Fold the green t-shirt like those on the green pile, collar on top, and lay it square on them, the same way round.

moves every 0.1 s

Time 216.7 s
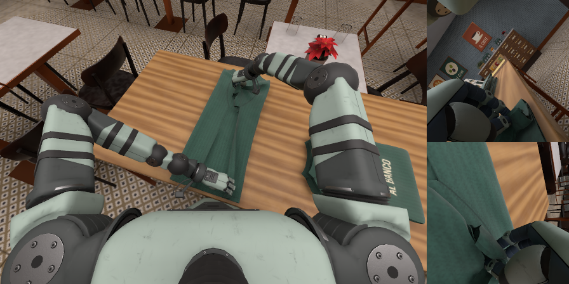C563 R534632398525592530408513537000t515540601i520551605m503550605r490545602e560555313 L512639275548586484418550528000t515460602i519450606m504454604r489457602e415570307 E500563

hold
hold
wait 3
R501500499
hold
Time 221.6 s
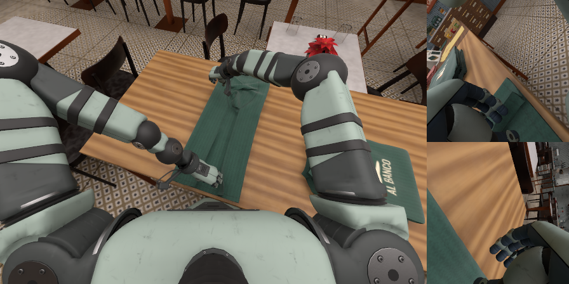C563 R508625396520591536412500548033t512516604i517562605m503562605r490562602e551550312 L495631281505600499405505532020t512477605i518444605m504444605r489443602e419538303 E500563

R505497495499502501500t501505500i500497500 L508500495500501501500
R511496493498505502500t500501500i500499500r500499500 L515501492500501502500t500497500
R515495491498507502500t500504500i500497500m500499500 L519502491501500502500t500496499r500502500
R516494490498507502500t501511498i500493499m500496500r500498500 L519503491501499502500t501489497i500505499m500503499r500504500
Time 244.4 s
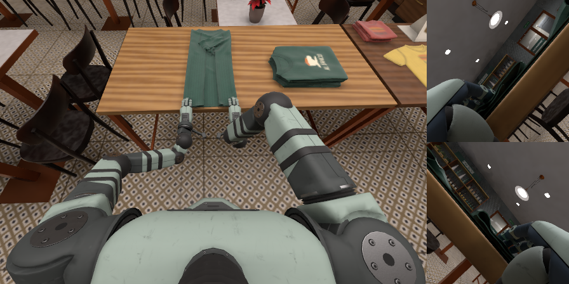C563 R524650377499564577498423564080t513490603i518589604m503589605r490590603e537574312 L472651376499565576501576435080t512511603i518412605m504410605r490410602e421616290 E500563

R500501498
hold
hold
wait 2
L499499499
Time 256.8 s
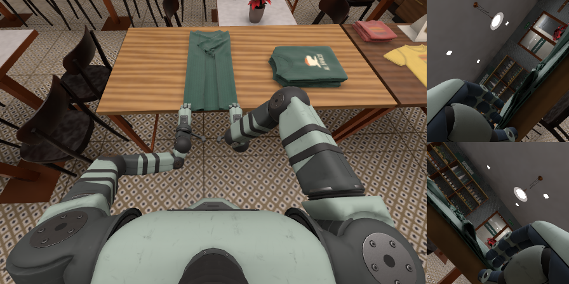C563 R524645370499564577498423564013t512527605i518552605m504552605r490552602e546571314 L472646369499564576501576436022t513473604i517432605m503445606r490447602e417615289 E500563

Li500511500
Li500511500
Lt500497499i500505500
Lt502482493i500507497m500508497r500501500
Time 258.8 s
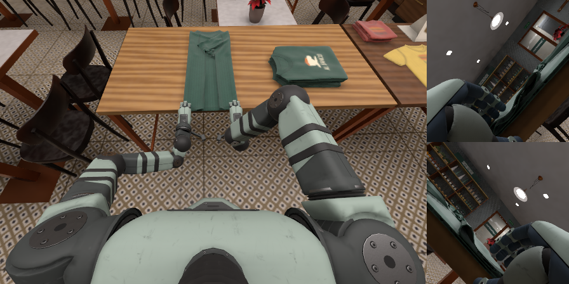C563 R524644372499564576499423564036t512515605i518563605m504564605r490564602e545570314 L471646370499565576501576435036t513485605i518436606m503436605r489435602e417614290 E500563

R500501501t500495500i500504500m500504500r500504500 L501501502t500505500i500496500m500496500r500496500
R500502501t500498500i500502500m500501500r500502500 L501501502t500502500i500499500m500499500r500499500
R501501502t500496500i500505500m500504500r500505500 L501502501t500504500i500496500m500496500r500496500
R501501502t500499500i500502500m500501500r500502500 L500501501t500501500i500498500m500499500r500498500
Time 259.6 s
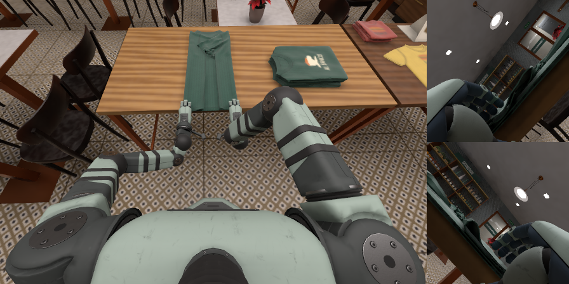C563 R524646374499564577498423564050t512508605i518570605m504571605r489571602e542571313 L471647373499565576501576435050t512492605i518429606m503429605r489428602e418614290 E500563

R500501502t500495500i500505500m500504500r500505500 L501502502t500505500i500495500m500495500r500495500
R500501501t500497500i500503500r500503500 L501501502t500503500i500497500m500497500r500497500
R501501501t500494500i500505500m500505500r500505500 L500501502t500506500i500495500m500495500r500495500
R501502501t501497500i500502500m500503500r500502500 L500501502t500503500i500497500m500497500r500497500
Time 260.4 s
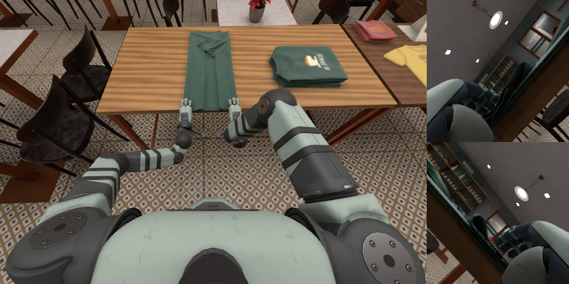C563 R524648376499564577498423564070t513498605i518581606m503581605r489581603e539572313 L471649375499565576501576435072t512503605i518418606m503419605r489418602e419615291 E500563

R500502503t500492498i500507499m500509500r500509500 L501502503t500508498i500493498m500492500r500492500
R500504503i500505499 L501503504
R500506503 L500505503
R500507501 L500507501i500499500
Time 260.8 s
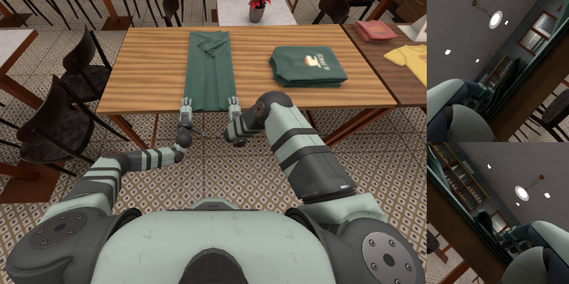C563 R524650378498564577499423564080t513490603i518589604m503589606r489590603e537573312 L471651377499565576501576435080t512510603i518411604m503411605r489410602e420615291 E500563

R500507499 L500507500
R501506499 L501506499
R501504499 L501505499
R501503499 L501504499m501501500
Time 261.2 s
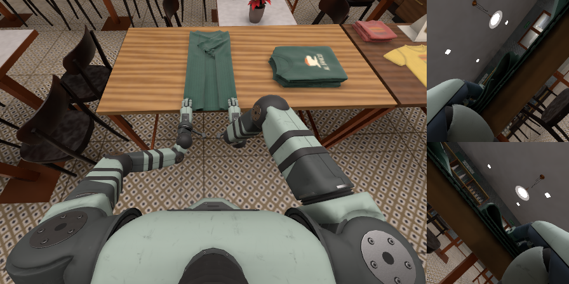C563 R524652379499564577498423564080t513490603i518589604m503590605r489590603e536576312 L471653377499564577501577436080t512511603i518409604m503409605r489410602e422616291 E500563

hold
Ri499500500 Li500503501
Rm500499500
Rr500499499 Lm500504501r501500500
Li500504501
Rm500498500 Lm501504502
Ri500498500 Li500504502m501505502
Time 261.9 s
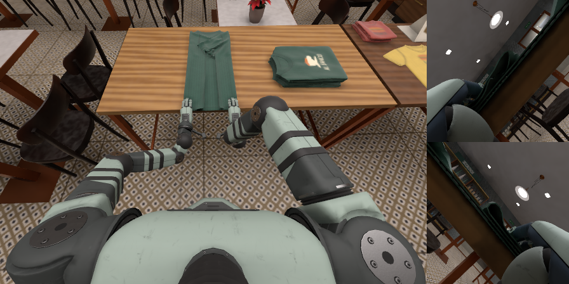C563 R524653379499564577498423564080t513490603i518590604m503591605r489590601e536577312 L471654378499564577502577436080t512511603i518409603m503408605r490409602e422616291 E500563

R500500498 L501502497i500505502
R500500495i500498501r500500501 L501502495m500506501
R501500493m500498501 L500503493
R501500493m500497501 L500503492i499506502
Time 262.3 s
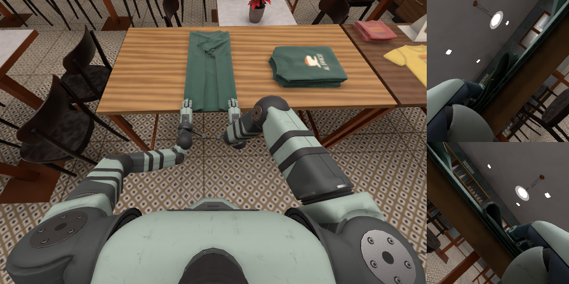C563 R524653377499564577498423564080t513490603i518590604m503591605r489591602e537577312 L471654376499564577502577436080t512511603i518409604m504408605r490409602e422616291 E500563

R500500493 L501502491m500507501
R500500492 L501502492
R500500492i500497501 L500503492m500508501
R501500493 L500503492i500506502
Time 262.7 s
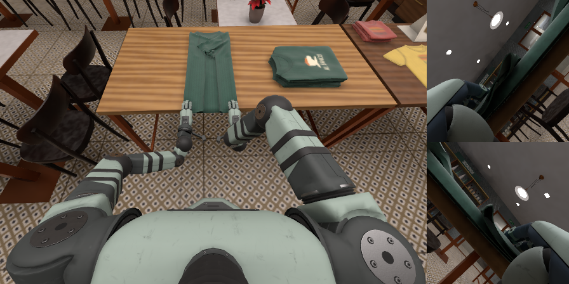C563 R524653375499564577498423564080t513490603i518590604m503590605r489590602e539577313 L471654374499564577502577436080t512511603i517410604m503409605r490409602e421617290 E500563

R500500493m500496501 L501503492i500507502
R500500493 L501503492m500508501e500505495
R501501493 L501503492
R501501493 L500503492
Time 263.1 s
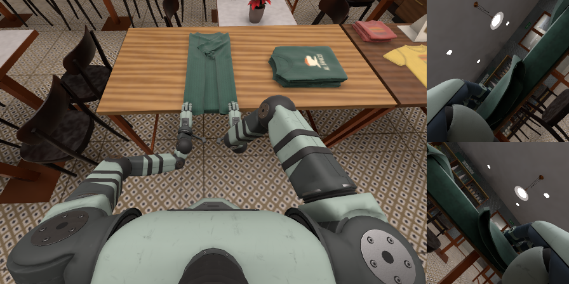C563 R524653372499564577498423564080t513490603i518589604m503590605r489590602e541577313 L472653371499564577502577436080t512511603i518410604m503409605r490409602e421618289 E500563

R500500493m500496500 L500503492m501508501
R500500493 L500503492
R500500493 L500503492i500507502
R500501492 L500503492i500508502m500508502
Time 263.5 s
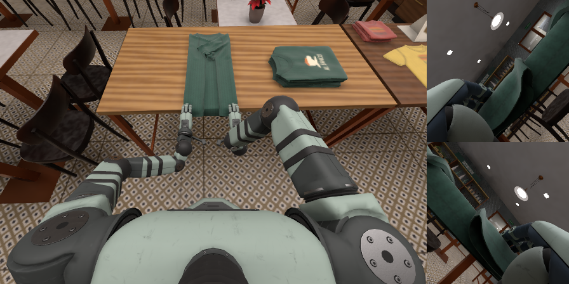C563 R524653370499564577498423564080t513490603i518589604m503589605r489590602e543578313 L472653369499564577502577436080t512511603i518411604m504410605r490409602e420618288 E500563

R500501492m501497500 L500504492i499509502
R501500493 L500504492i499509502
R501500495 L500504493i499510502m500508501
Rm500497501 Li499511503
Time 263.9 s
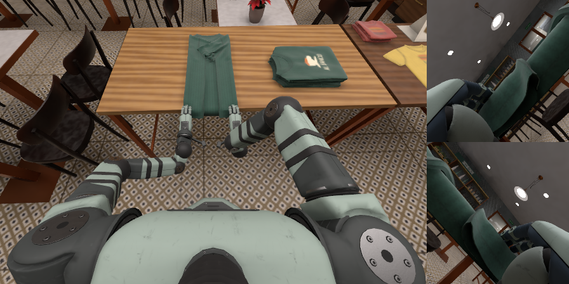C563 R524653368499564577498423564080t513490603i518589604m504589605r489590602e546578314 L471653367499563577502577437080t512511603i518412604m504410606r490409602e419618288 E500563

Li500512503
Li500513503
hold
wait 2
Ri500498500 Lm500506501
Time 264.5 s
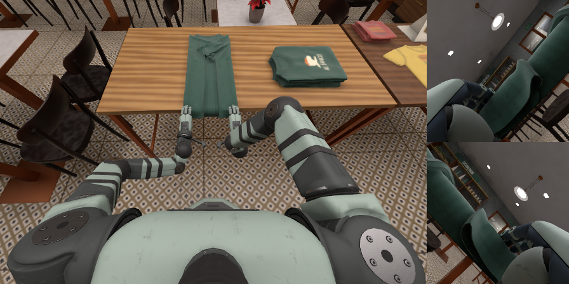C563 R524653368499564577498423564080t513490603i518589604m504589605r489590602e546579314 L471653367499563577502577437080t512511603i518413605m504411605r490409602e420618288 E500563

Ri500497500
Rm499498501
Ri500496501
Ri500495502
Ri499493502
Ri499492502 Li499513502m499505500
Ri500491502m500498500
Ri500491502
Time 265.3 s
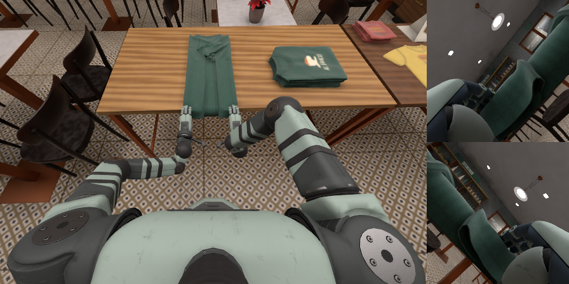C563 R524652368499564577498423564080t513490603i517586605m503589606r489590602e546579314 L472653367499563578502578437080t512511603i517413604m503412605r490409602e420618288 E500563

Ri500490502 Li499512503m500504501
Ri500489502m500499500
hold
hold
R500500500501500500500i500490502m501500500 L500501500500500501500m501504501
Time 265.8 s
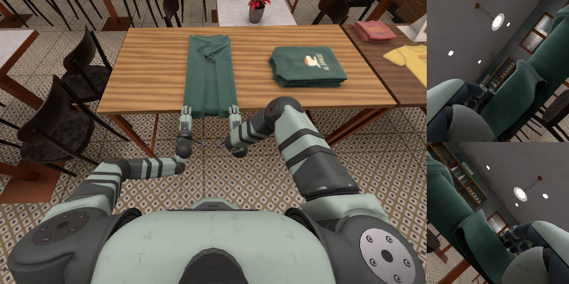C563 R524652368499564577498423564080t513490603i518585605m503588605r489590602e546579314 L472653367499563578501578437080t512511603i517413605m503411605r490409602e420618288 E500563

R500498500504500500500m500501500 L500498500503500501500i500512502e503505496
R500499501507500501500 L500499501506500500500m501503500e506511492
R500501502509500501500m500501500 L500501502508500500500m501500500e510514490
R500502504509500500500 L500503504509500501500m500497499
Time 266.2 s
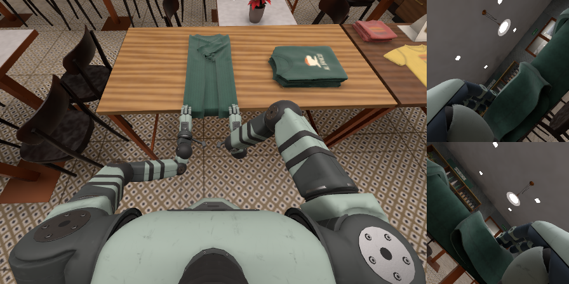C563 R524651368498556583499417556080t513490603i518581606m503589605r489590602e547582313 L472652368499556583501583444080t512511603i517419606m504415606r490409602e422622285 E500563

R500502507508500500500 L500503506508500501500m499496499e515510494
R500502510 L500503509i500506501
R499502512 L500502512501500500500
R499501514500500500500 L499501514
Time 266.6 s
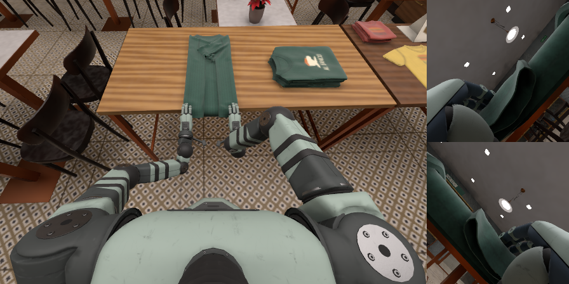C563 R524652373498550587499413550080t513490603i518580606m504589605r489590602e543586312 L472653372499550587501587450080t512511603i517420606m503411605r490409602e426624285 E500563

R499500515 L499501515
R500500514 L500501514
R500499512 L500500512
R500499509 L500500509
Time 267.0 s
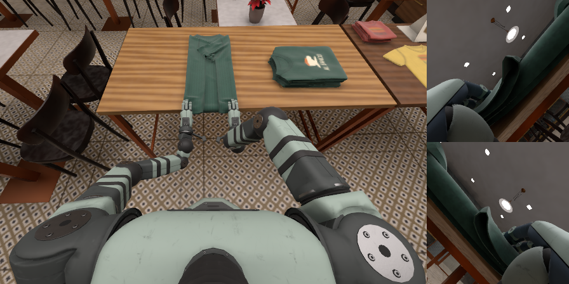C563 R524652378498550587499413550080t513490603i518580606m504589605r489590602e539586311 L471653377499550587501587450080t512511603i517420606m503411605r490409602e428623286 E500563

R500499506t500502501i499492502m500498500r500497500 L500499506t500497501i500508501m500502500r500503500
R500497502t500500501i499495501m500500499r500499500 L500498502t500499500i500506501m500500501r500501500
R500495500t500502501i499493501m500498500r500498500 L500496500t500498501i500507502m500502501r500502500
R500493498t500501500i500496500m499500500r500500499 L500494498t500500501i500505501m500501500r499500500
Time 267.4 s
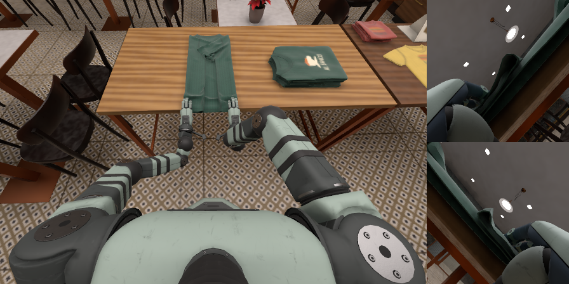C563 R523651379498550587499413550079t513490604i517577607m504588605r490588602e539585311 L471652378499550587501587450079t512509603i517423607m503412606r490411602e428622287 E500563

R500492497t500502501i500502500m500498500r500499500 L500492496t500498501i500505501m500502500r499502500
R501492495i501508499r500499500 L500492495i500502500
R501493494t500503501r500498500 L500493495t500496501i500496500m500501500r500501500
R501494494i501505499r500496500 L501494494t500498501i500490498m501500500r500503500
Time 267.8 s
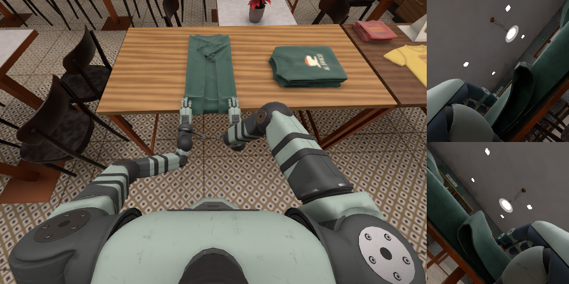C563 R524648378498550586499414550079t513493604i517582606m503586605r490586602e541582312 L471649377498550586501586450074t513507604i517426608m503414605r489413602e425621287 E500563

R501494493t500510502i500499500m500497501r500494500 L501495493t500490502i500495499m500502500r500506500
R501495493t500501500i500502499m500498500r500499500 L500495493t500499500i500494498m500501500r500500499
R501495493t500502499i500499499m500495500r500497500 L500495493t500498500i500499499m500504500r500501500
R500496493t499501499i500498499m500496500r500497500 L501496494t500500499i500501499m500504500r500504500
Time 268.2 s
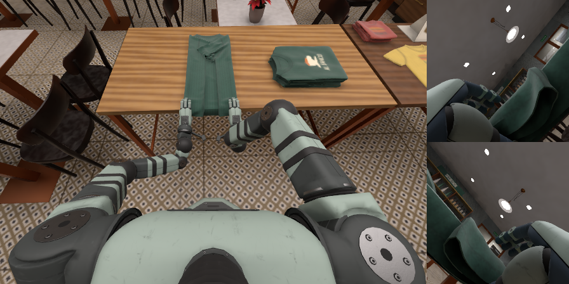C563 R524646375498550586499414550073t513497605i518583606m503583605r490582602e544580313 L471647374498550586501586450073t512503605i517418606m503415605r489416602e424621286 E500563

R500496494i500496500m500495500r500495500 L501496494t500498500i500503500m500505500
R501497494t500504500i500495500m500495500r500495500 L500496494t500500499i500504500m500505500r500505500
R501497495t500504500i500495500m500495500r500495500 L500496494t500499499i500504500m500505500r500505500
R500497495t500504500i500496500m500495500r500496500 L500497495t500498500m500505500r500505500e499504496
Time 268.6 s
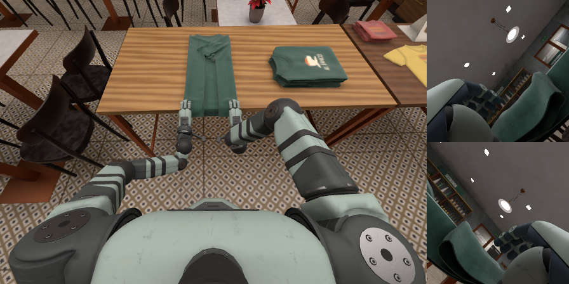C563 R524645373498550586499414550062t513502605i518577605m504577605r490576602e546580313 L471646372498550586501586450066t513501605i517423606m503422605r489423602e422621286 E500563

R500497495t500504500i500495500m500495500r500496500 L501497495t500496500i500503500m500505500r500505500e500505494
R501497495t500504500i500495500m500495500r500496500 L501497495i500504500m500505500r500504500
R501497495t500504500i500495500m500495500r500496500 L501496496t500496500m500505500r500505500
R500497496t500504500i500496500m500496500r500496500 L500497496t500494500i500504500m500505500
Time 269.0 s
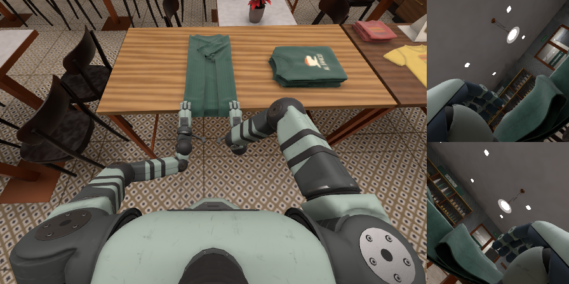C563 R524644372498550586499414550052t513506605i517571605m504571605r490571602e548579313 L472645370498550586501586450056t513497605i517427606m503428605r489429602e422622284 E500563

R500496497t500504500i500496500m500496500r500496500e502502500 L500497497t500496500i500504500m500505500r500504500e499503497
R501496496t500504500i500496500m500497500r500497500 L500497497t500494500i500504500m500504500r500503500
R501497496499500500500t500504500i500496500m500496500r500496500 L501497497499500500500i500504500m500505500r500504500
R500497497t500504500i500497500m500496500 L501496497i500504500r500504500
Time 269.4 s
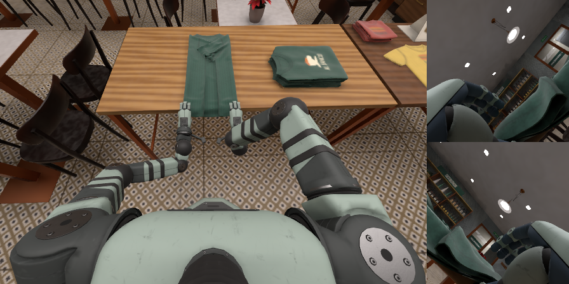C563 R524643370498551586499414551043t513511605i517566605m504566605r490567602e550579313 L472644369498551586501586449045t513491605i517432606m504434605r489433602e421622284 E500563

R500497497499500500500t500504500i500496500m500496500r500496500 L501496497498500500500t500497500i500505500m500504500r500504500
R501497497498500500500t500504500m500497500r500496500 L500497497t500497500i500505500m500503500r500503500
R501497498t500502500m500499500 L500498498499500500500t500496500r500502500
Rt501513498i500493499m500496499r500495500 L500498498499500500500t500495500
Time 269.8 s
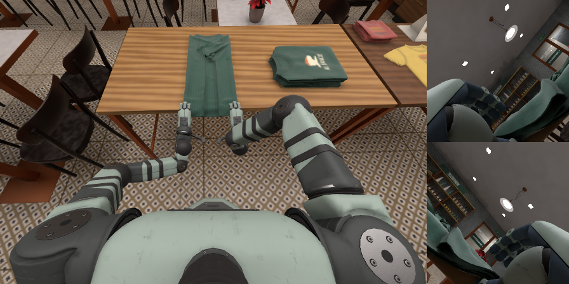C563 R524642370498553585499415553035t513515605i517562605m504562605r490562602e551578314 L472643369498552585501585448037t513487605i517437606m504438605r489437602e420622284 E500563

Rt500501500i500499500m500499500r499500500 Lt500497499i500503499m500502499r500502500
Rt499500500r500501500 Lt501487498i500509499m500505499r500505500
Rt499496500 Lt500498500i501500500m499500500r500500499
Rt500499500 Lm500498500r500498500
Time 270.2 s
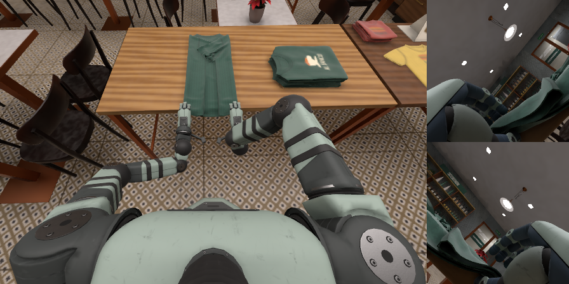C563 R524642370498553585499415553031t512518604i517561605m504561605r490562602e551578314 L471642369498553585501585447024t513479604i517443605m503441605r489441602e419621284 E500563

hold
Li500498500m500499500
hold
Rt500501500i500498500m500498500r500498500 Lt500498500i500502500m500501501r500502500
Rt500504500m500499500r500495500 Lt500496499i500502500m500500501r500504500
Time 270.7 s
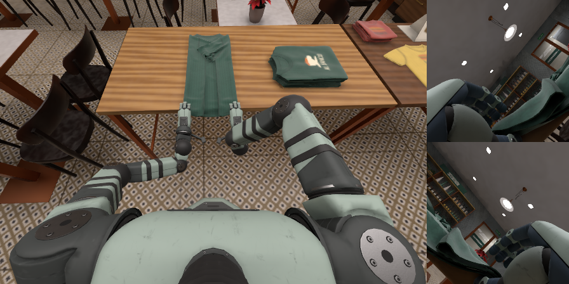C563 R524642370498553585499415553030t513518604i517560605m504560605r490561602e551578314 L472643369498553585501585447029t513481605i518440605m503439605r489439602e419621284 E500563

R500499499499500500500t501513498i500493499m500496499r500494500 L501500500t501488497i499506499m500503499r500506500
Rt500502500i500497500m500497500r500498500 Lt500498500i500502500m500503500r500502500
R500499500t500502500i500498500m500499500r500498500 L500499500499500500500t500498500i500502500m500502500r500503500
R501500500499500500500t501512497i500492498m500496499r500496500 L500499501t501486496i500509498m500506499r500504500
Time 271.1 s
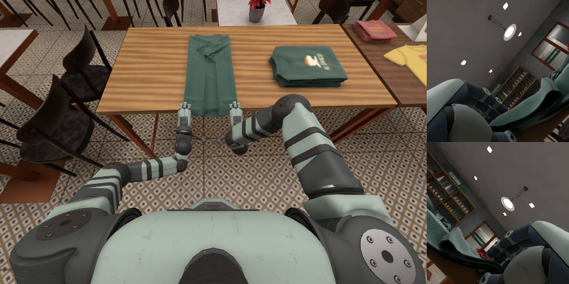C563 R524642370498554584499416554020t513524604i517556605m504558605r490556602e551577314 L472643369498554584501584446020t513476604i518443605m503442605r489444602e419621284 E500563

R501499500t500501500i500498500m500498500r500497500 Lt503470487i499518494m500510496
R500499500t499500501i500498501m500496501r500498500 L500499501499500500500t504468484i499519493m500511496r500504500
Rt499498502i500499501m500497501r500497500 Lt503477487i499515494m501509497r500504500
R501499500499500500500i500497500m500495500 L500499501i500517494r500504500
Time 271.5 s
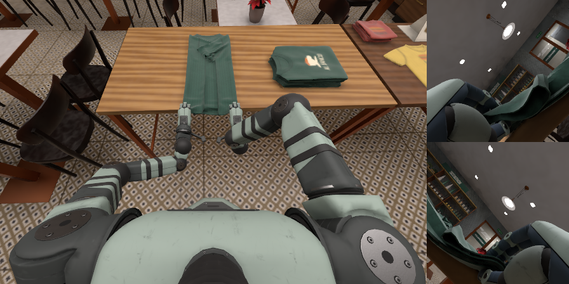C563 R524642370498554584499416554013t513527605i517552605m504553606r490552602e550577314 L472643370498555584501584445000t513462600i516449604m504449603r489449602e419621284 E500563

R501500500t501510497i500493498m500496499r500495500 Lt504478487i501518493m501508498r500504500
R500500500499500500500t503524490i499486495m500493497r500494500 L501499500499500500500t504477486i500519492m500509497r500503500
Rt505533481i499480491m500490495 L500500500t502475485m500510496r500503500
Rt504529482i499481491m500491496 L500499501m500511495r500503500
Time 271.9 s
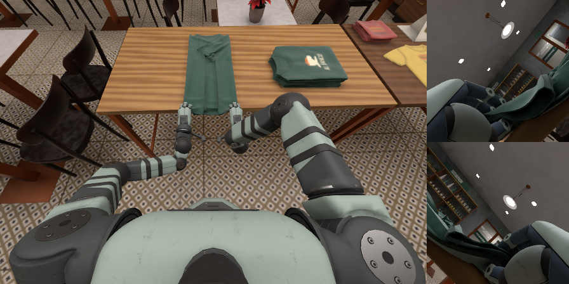C563 R524642371498555583499417555000t513535602i517548604m504548604r490546602e549576314 L471643370498556583501583444000t516463601i522450604m504449604r489452603e419621285 E500563

R500499499r500498500 Li494519492m500511496
Rt504528482m500491496r500498500 Lt502474484
Rt504528483i498480490 Li495520491r500502499
Ri497479490m501491496r500498500 Lt502473483i495520490m500511495r500503499
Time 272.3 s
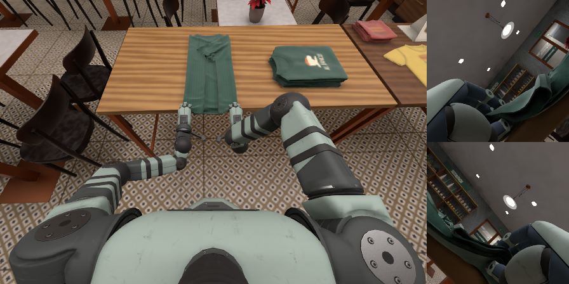C563 R524642371498555583499417555000t513538601i518549605m502547604r490544602e549576314 L472643370498556583501583444000t514463601i519450605m503450605r489454603e419620285 E500563

Lt503472483i496521490
Ri498477489 Lm501511495
Rm501490496 Li500522490
Rr500499500
Rt505527483
Lr501502500
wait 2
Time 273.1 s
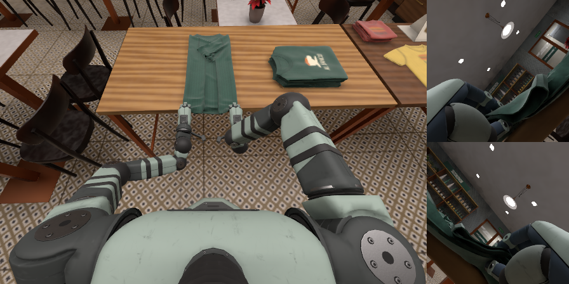C563 R524642371498556583499417556000t513538601i518548605m504547605r490543603e549576314 L472643370498556583501583444000t514463602i517450605m503451605r490455603e419620285 E500563

Le501495506
Le501490512
L501500499e502487515
Le503486516
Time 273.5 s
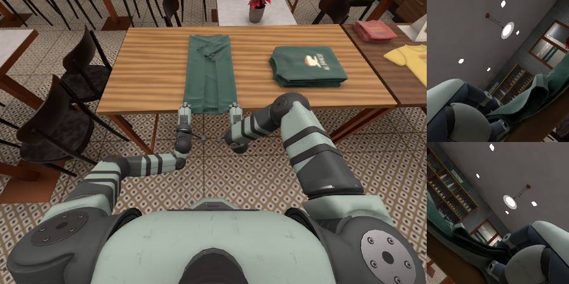C563 R524642371498556583499417556000t513538601i518548605m504547605r490543603e549576314 L472643370499556583501583445000t513463602i517450605m503451605r490455603e419617288 E500563

L500499499499500500500e503485516
Le504486514
Le503492509
hold
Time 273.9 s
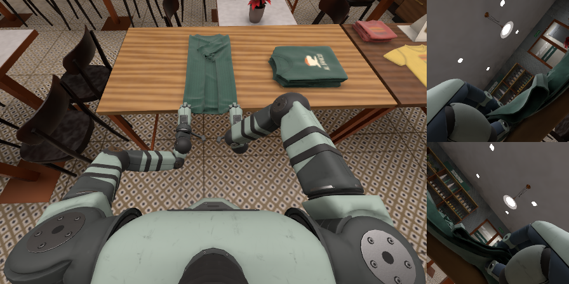C563 R524642371498556583499417556000t513538601i518548605m504547605r490543603e549576314 L472643370499556583501583444000t513463602i517450605m504451605r490455603e420612293 E500563

R501499499
hold
hold
R500497499497500500500 L500497499498500500500
R500494499494500500500 L501494498495500500500e493496500
